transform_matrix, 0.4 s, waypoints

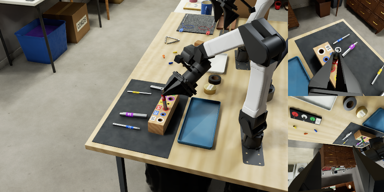R 193 -176 243, 49 29 -82, -50 87 1, 75. L 387 224 134, 63 54 -56, 65 -76 -1, 13. Camera 260 1107 790, 18 -78 -60, -98 -20 -4
right matrix: -0.712 -0.500 0.493 0.193 -0.406 0.866 0.293 -0.176 -0.574 0.009 -0.819 0.243; gripper: 0.075
left matrix: 0.430 0.645 0.631 0.387 0.355 -0.764 0.539 0.224 0.830 -0.008 -0.558 0.134; gripper: 0.013

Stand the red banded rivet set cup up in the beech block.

right matrix: -0.712 -0.501 0.492 0.193 -0.404 0.865 0.296 -0.176 -0.575 0.012 -0.818 0.243
left matrix: 0.331 0.648 0.686 0.377 0.287 -0.762 0.581 0.217 0.899 0.005 -0.438 0.123; gripper: 0.003
